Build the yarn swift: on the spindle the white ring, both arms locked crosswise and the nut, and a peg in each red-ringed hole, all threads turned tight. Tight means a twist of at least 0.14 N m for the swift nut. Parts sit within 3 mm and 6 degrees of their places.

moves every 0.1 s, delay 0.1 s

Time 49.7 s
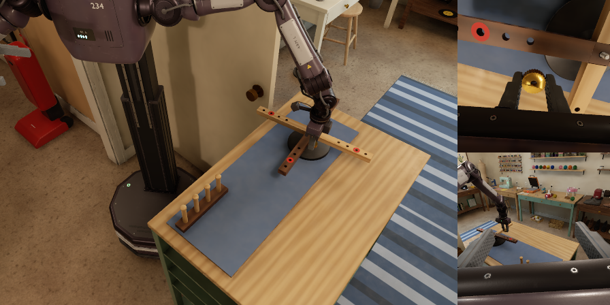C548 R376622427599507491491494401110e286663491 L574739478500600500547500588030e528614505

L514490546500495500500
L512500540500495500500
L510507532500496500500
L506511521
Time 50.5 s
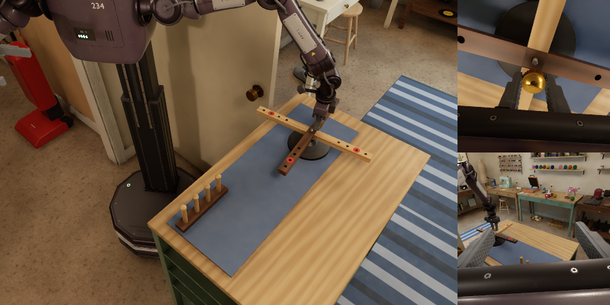C548 R376622427599507491491495401110e286663491 L582740500500600500539500592030e528613509

L499499502
hold
L495500503
L491501504
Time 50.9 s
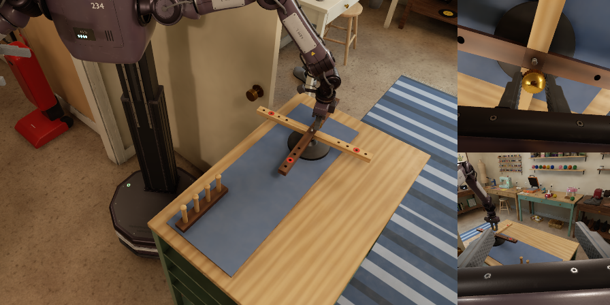C548 R376622427599507491491495401110e286663491 L581740501500600500539500592030e528612509

L491502505
L492503505
L494504503
L497504502
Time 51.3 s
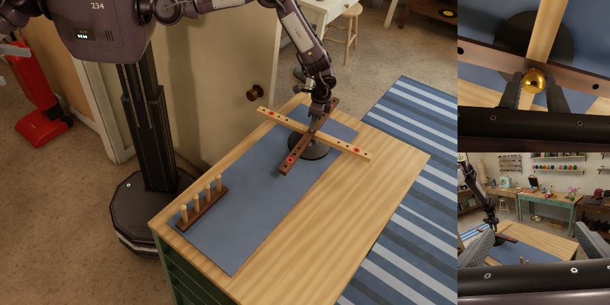C548 R376622427599507491491494401110e286663491 L579741502500600500539500592030e528612510

L498505501
L499504501
L500503501
L499503501
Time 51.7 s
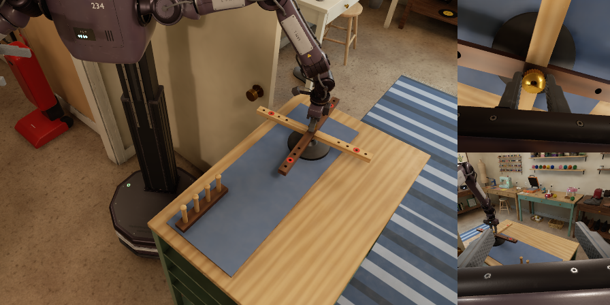C548 R376622427599507491491495401110e286663491 L578744502500600500539500592030e528613509

L499504501
L499503501
hold
hold
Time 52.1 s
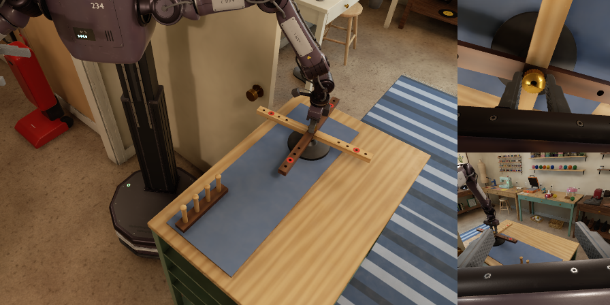C548 R376622427599507491491494401110e286663491 L578745502500600500539500592030e528615509

hold
L499501502500524500500
L499501502500549500500
L499501502500558500500
L499501501500559500500
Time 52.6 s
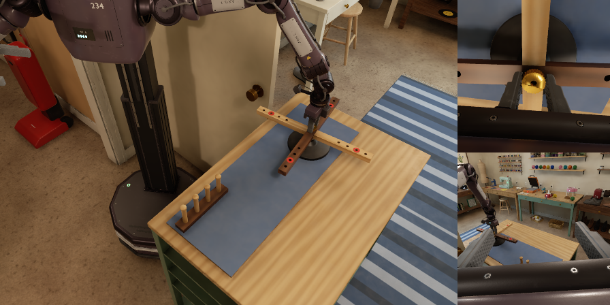C548 R376622427599507491491495401110e286663491 L578745502500600500568500573030e528615507

L499501501500559500500
L499501501500559500500
L499501501500559500500
L499501501500560500500
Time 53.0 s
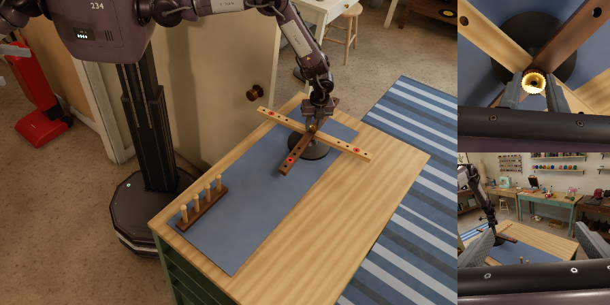C548 R376622427599507491491494401110e286663491 L578745502500600500600500494030e528615505

L499501501500560500500
L499501501500559500500
L499501501500559500500
L498501501500560500500
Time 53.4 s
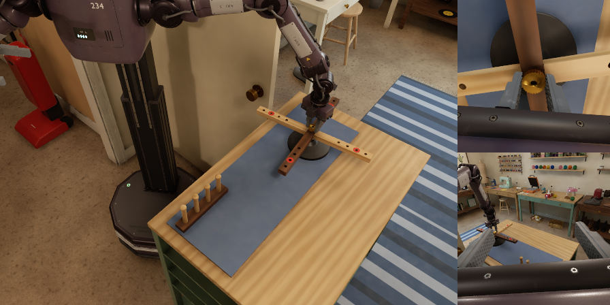C548 R376622427599507491491494401110e286663491 L578745502500600500558500419030e528615502

L498501501500560500500
L498501502500559500500
L498501502500559500500
L498501502500559500500
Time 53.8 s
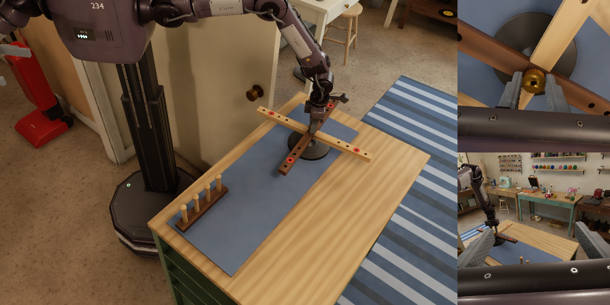C548 R376622427599507491491494401110e286663491 L578745502500600500463500407030e527616499

L498501502500559500500
L498501502500560500500
L499501502500559500500
L499501502500559500500
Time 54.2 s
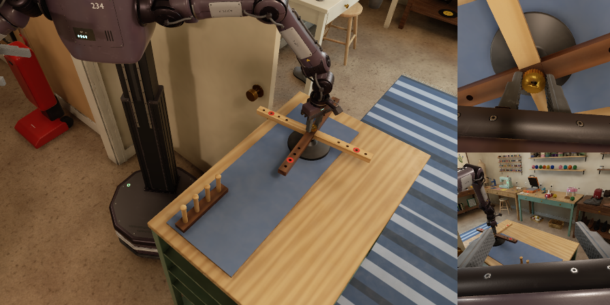C548 R376622427599507491491494401110e286663491 L578745502500600500409500460030e527617497

L499501502500560500500
L499501502500560500500
L499501502500559500500
L499501502500559499500
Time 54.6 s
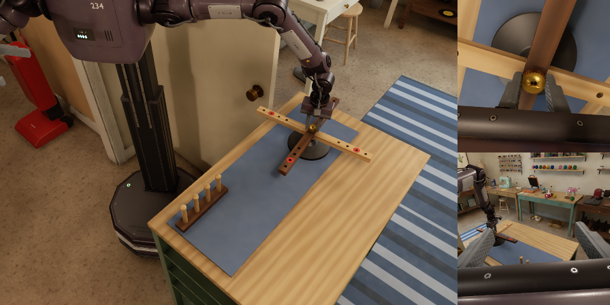C548 R376622427599507491491495401110e286663491 L578745502500600500416500555030e526618494

L499501502500559499500
L499501501500560500500
L499501501500560500500
L499501501500556500510
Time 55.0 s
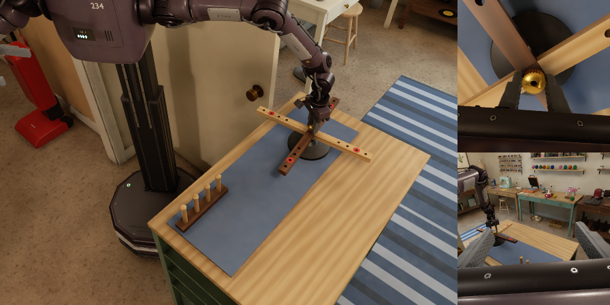C548 R376622427599507491491494401110e286663491 L578745502500600500490500599030e526620491

L499501501500538500500
L499501501500519500500
hold
hold
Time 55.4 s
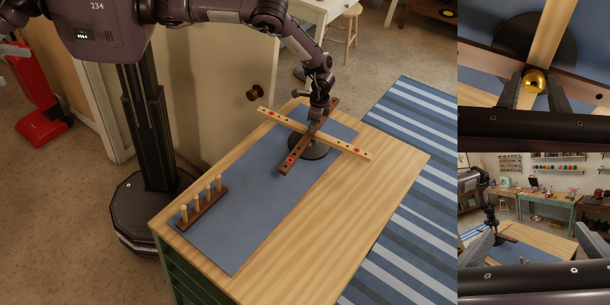C548 R376622427599507491491495401110e286663491 L578746502500600500536500593040e526621490

hold
hold
hold
hold
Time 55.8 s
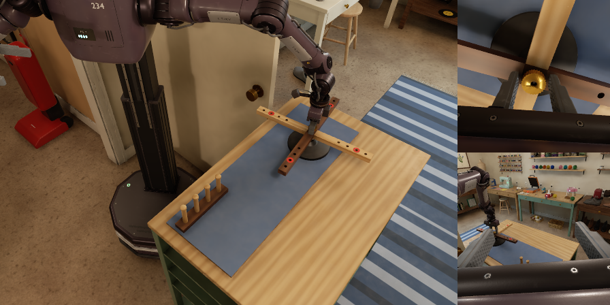C548 R376622427599507491491494401110e286663491 L578746502500600500537500593040e526621490

hold
L499499501500476500500
L499499502500450499500
L499499501500441499500
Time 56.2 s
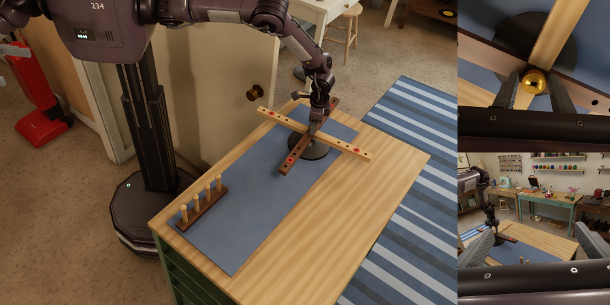C548 R376622427599507491491495401110e286663491 L578746502500600500513500599040e526620491

L499498501500441500500
L499499501499441500500
L499499501500441500500
L499499502500440500500
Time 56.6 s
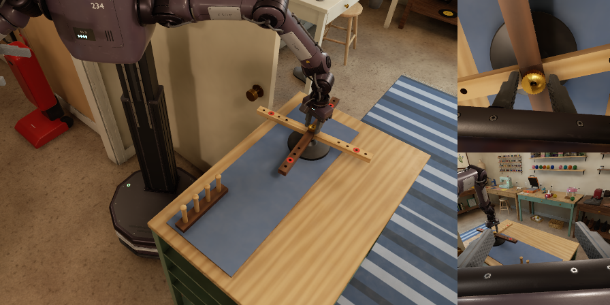C548 R376622427599507491491494401110e286663491 L578746502500600500423500563040e526618494

L499499501500441500500
L499499501500441500500
L499499502500440499500
L499499502500440499500
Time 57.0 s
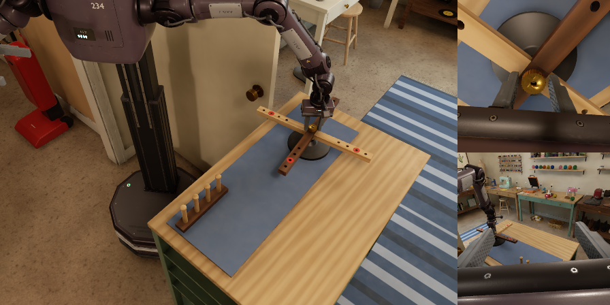C548 R376622427599507491491495401110e286663491 L578746502500600500401500490040e527617496

L500499501500441500500
L500499501500441500500
L499499501500441499500
L499498501500441499500
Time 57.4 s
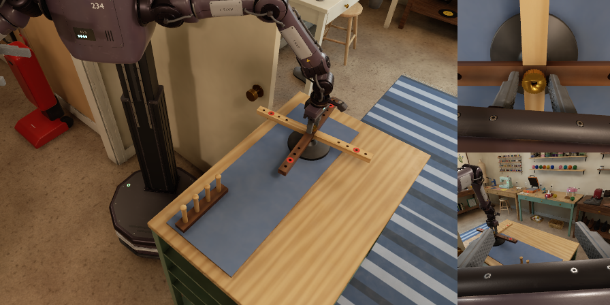C548 R376622427599507491491494401110e286663491 L578746502499600500446500416040e527617499

L500498501500441500500
L499499501499441500500
L499499501500441500500
L499499502500440500500
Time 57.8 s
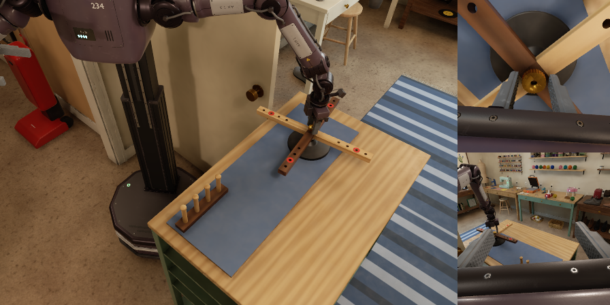C548 R376622427599507491491494401110e286663491 L578746502500600500532500405040e528616501

L499499501500441499500
L499499501500441500500
L499498501500441500500
L499499501500441500500
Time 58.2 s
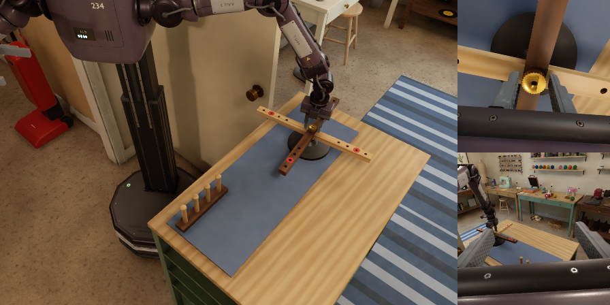C548 R376622427599507491491494401110e286663491 L578745502500600500594500466040e528615504

L499499501500441500500
L499499501500441500500
L499499501500441500500
L499499502500441500500
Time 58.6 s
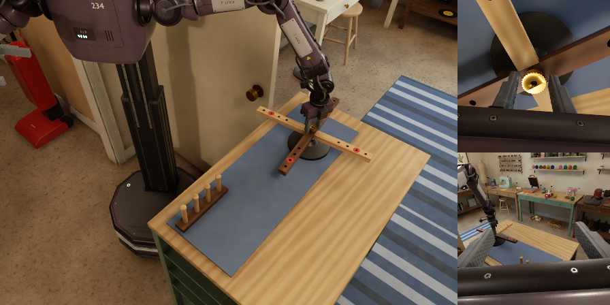C548 R376622427599507491491494401110e286663491 L578745502500600500585500553040e528615507

L500499502500444500460
L500499501500462499500
L499499501500482499500
L499499501500494500500
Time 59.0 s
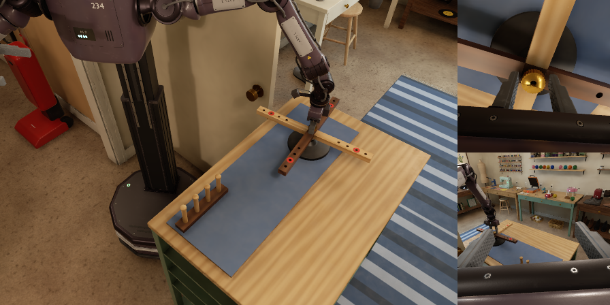C548 R376622427599507491491494401110e286663491 L578745502500600500533500594034e528615510

hold
hold
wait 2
L499499502500525500500
L499499502500550500500
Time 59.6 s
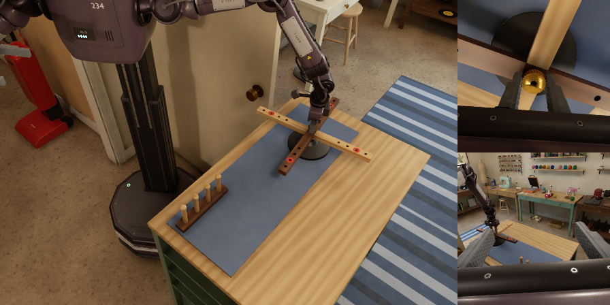C548 R376622427599507491491494401110e286663491 L578745502500600500535500594030e528615510

L499499502500558500500
L499499501500558500500
L499499501500559500500
L499499501500559500500
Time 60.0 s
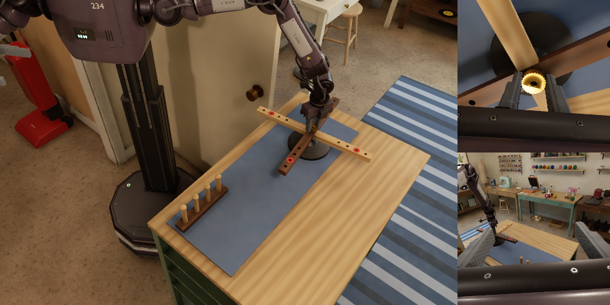C548 R376622427599507491491495401110e286663491 L578745502500600500594500533030e528615507

L499499501500559500500
L499499501500559500500
L499499501500560500500
L499499501500559500500
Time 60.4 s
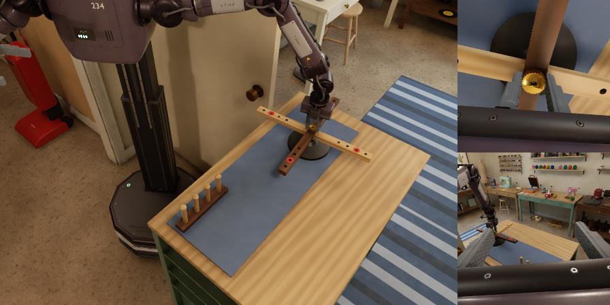C548 R376622427599507491491494401110e286663491 L578745502500600500585500447030e528615504

L499499501500559500500
L498499501500559500500
L498499501500559500500
L498499502500559500500
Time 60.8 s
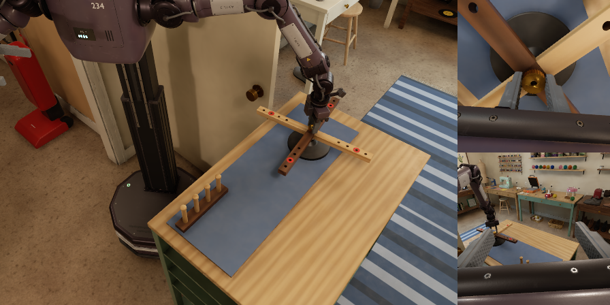C548 R376622427599507491491494401110e286663491 L578746502500600500512500401030e528616502

L498499502500559500500
L498499502501559500500
L498499502500559500500
L498499502500559500500
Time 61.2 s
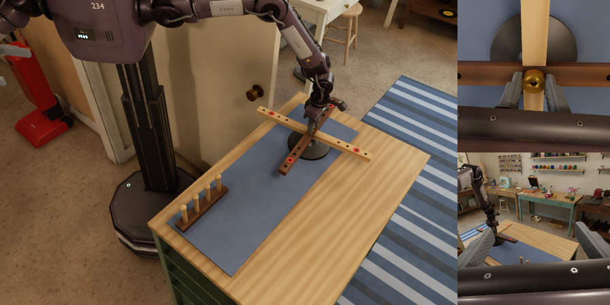C548 R376622427599507491491495401110e286663491 L578746502500600500430500429030e527616499

L499499502500559500500
L499499502500559500500
L499499502500559500500
L499499502500559500500
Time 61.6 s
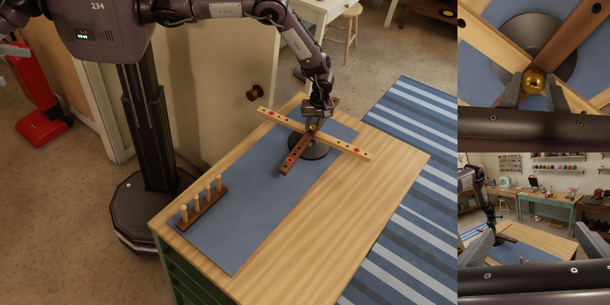C548 R376622427599507491491495401110e286663491 L578746502500600500401500510030e527617496

L499499502500559500500
L499499502500559500500
L499499502500559500500
L499499502500559500500
